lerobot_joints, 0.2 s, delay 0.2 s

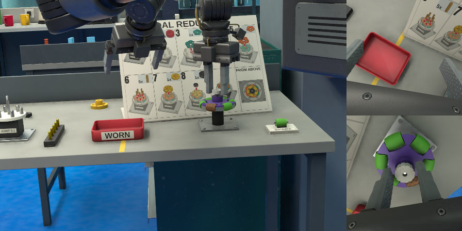R joints 95 4 -113 67 -71 13 47, 606 -93 948, 0 0 -100, -96 -29 0, 33. L joints 77 22 -72 90 -71 -42 -52, 685 106 1026, 63 -16 -76, -24 -97 0, 110. Torso joints 789. Base. Camera -414 754 1236, 79 -55 -26, -58 -81 -4
{"right_j1.pos": 95.2, "right_j2.pos": 4.3, "right_j3.pos": -112.8, "right_j4.pos": 66.6, "right_j5.pos": -71.3, "right_j6.pos": 13.5, "right_j7.pos": 46.7, "right_grip.pos": 30, "left_j1.pos": 77.4, "left_j2.pos": 22.0, "left_j3.pos": -72.3, "left_j4.pos": 89.8, "left_j5.pos": -71.5, "left_j6.pos": -41.6, "left_j7.pos": -51.6, "left_grip.pos": 100, "t1.pos": 789.1, "forward.pos": 0.0, "left.pos": 0.0, "turn_left.pos": 0.0}

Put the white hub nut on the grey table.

{"right_j1.pos": 95.2, "right_j2.pos": 4.3, "right_j3.pos": -112.8, "right_j4.pos": 66.7, "right_j5.pos": -71.3, "right_j6.pos": 13.5, "right_j7.pos": 46.5, "right_grip.pos": 15, "left_j1.pos": 77.4, "left_j2.pos": 22.0, "left_j3.pos": -72.3, "left_j4.pos": 89.8, "left_j5.pos": -71.5, "left_j6.pos": -41.6, "left_j7.pos": -51.6, "left_grip.pos": 100, "t1.pos": 789.1, "forward.pos": 0.0, "left.pos": 0.0, "turn_left.pos": 0.0}
